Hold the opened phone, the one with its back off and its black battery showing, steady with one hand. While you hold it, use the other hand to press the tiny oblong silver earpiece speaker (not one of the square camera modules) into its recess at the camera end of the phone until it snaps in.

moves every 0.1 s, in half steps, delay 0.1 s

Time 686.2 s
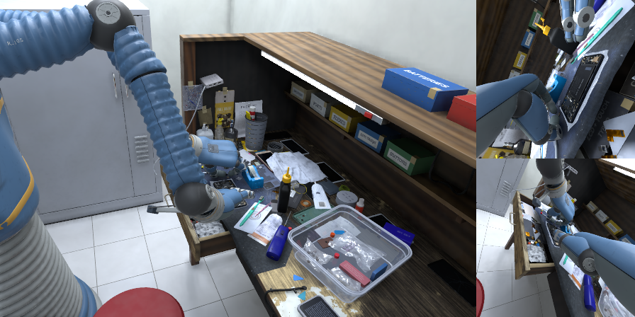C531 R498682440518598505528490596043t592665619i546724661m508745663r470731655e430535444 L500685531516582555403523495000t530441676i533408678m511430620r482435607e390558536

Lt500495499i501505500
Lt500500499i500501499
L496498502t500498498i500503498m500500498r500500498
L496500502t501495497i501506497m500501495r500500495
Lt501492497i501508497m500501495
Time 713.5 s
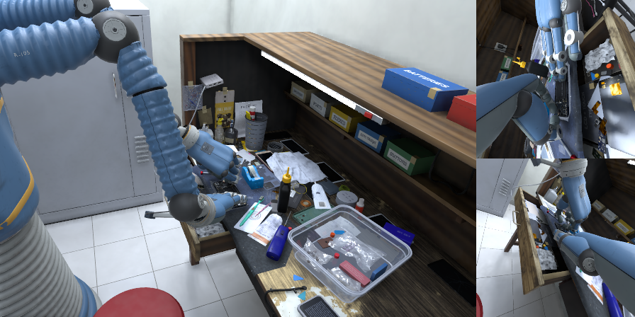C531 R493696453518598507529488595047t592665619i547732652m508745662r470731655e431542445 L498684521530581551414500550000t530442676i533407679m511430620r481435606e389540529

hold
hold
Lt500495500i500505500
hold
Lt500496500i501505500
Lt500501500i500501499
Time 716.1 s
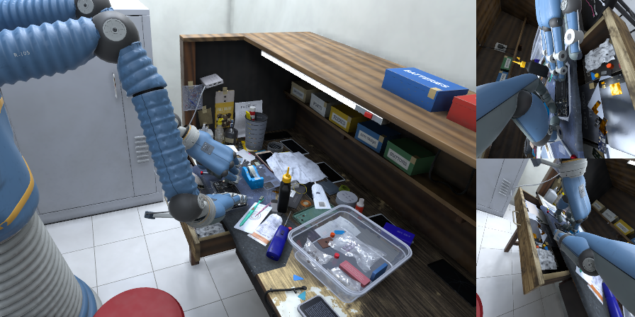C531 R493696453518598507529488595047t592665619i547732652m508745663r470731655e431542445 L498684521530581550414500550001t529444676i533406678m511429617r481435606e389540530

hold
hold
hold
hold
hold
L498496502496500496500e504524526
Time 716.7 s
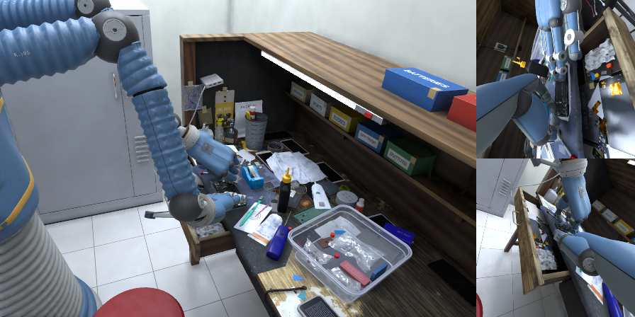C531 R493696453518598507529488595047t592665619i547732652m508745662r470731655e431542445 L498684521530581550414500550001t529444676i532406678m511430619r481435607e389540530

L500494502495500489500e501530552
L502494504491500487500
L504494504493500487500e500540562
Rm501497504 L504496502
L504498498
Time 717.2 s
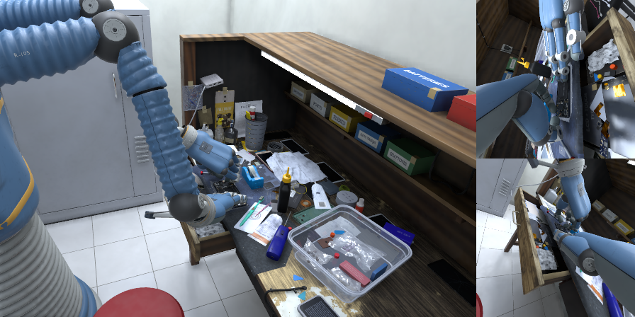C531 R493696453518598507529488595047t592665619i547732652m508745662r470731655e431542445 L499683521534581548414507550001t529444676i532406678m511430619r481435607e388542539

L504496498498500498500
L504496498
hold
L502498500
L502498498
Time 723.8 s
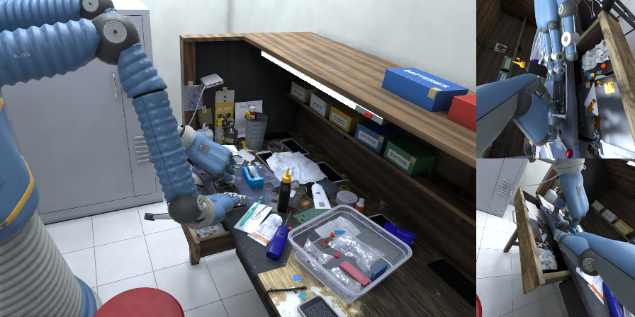C531 R493697453519598508529487595048t592665619i547732652m508746662r470731655e431543444 L495684521530581551414500550000t529444676i533406678m511430619r481435607e388541539

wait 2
L496498502i499499502
L496492502
R496498498 L496484502
R496492498 L496476504t500504500i499495501
R496484500m501495505 L496466504t500513501i499487499
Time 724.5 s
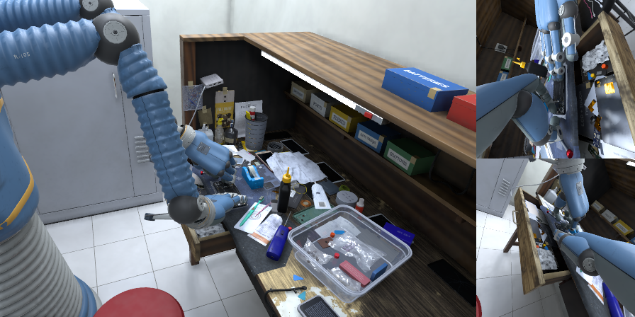C531 R493697453519598508529487595048t592665619i547732652m508745662r470731655e431543444 L495684521530581550414500550001t529444676i532405680m511430619r481435607e388541539

R494476499m501495505 L492456501t500516500i499487499
R494464497 L486442501i499489499e492464501
R493452493 L476434502e488452503
R485436485m500501499 L466432503
R476426474m499504496e486452503 L458434502
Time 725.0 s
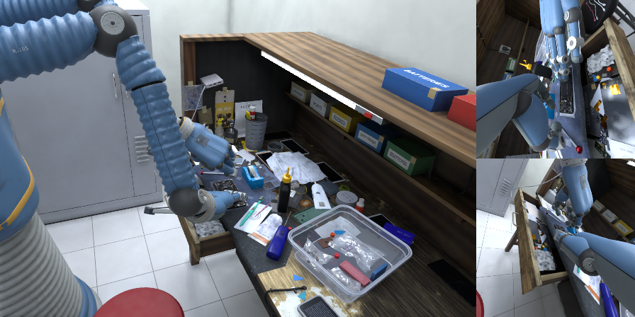C531 R492692452518598505529490595045t592665619i547732652m509740667r470731655e429538446 L493675521530581550414501551025t529461676i531389678m511430619r481435607e386533540

R466426459m499504496e488452495 L453444504
R462432450e493458487 L452452501
R461446446m500501499e498466484 L458464502
R464458450 L464472503
R470472461 L474480504
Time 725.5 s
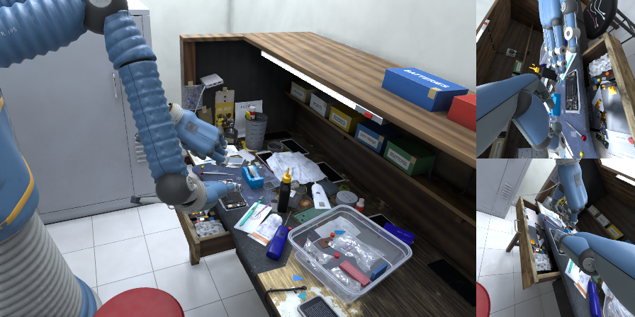C531 R487678444519598505529490595047t592665619i547732652m508744663r470731655e426526445 L485664521531581550414501551026t529461676i531389678m511430619r481435607e382520543

R478480474 L482488504
R485488485 L490492503
hold
hold
hold
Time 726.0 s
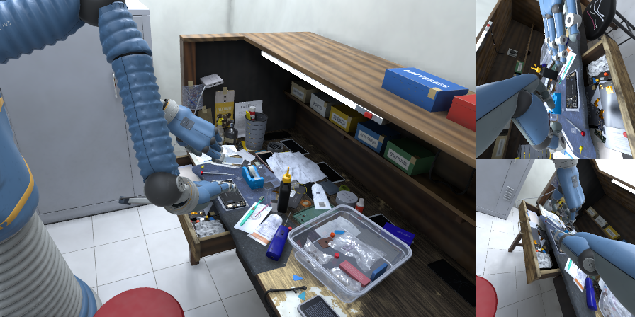C531 R483675438518598505529490595047t592665619i547732652m508745663r470731655e426522443 L481661521530581550414501550026t529461676i531389678m511430619r481435607e380517543

hold
hold
hold
hold
hold
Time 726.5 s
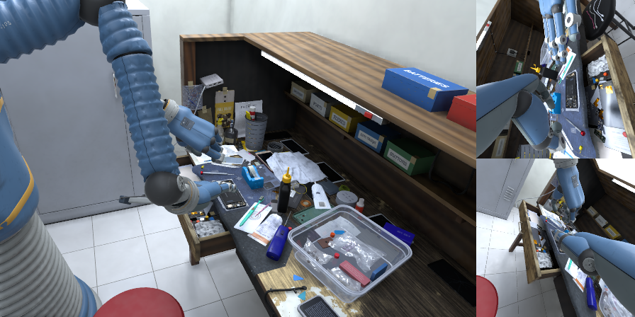C531 R483675438517598505529490595047t592665619i547732652m508745663r470731655e426522443 L481661521530581551414500550026t529461676i531389678m511430619r481435607e380517543

hold
hold
hold
hold
hold
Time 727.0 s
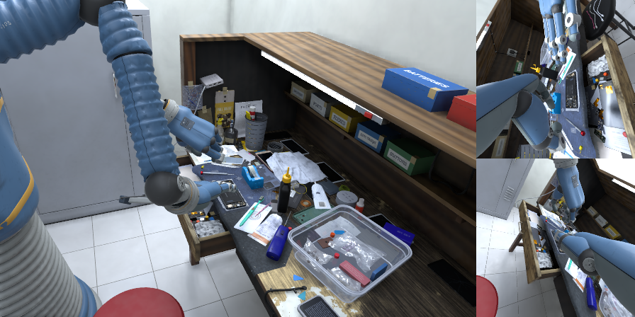C531 R483675438517598505529490595047t592665619i547732652m508745663r470731655e426522443 L481661521530581551414500550026t529461676i531389678m511430619r481435607e380517543

done
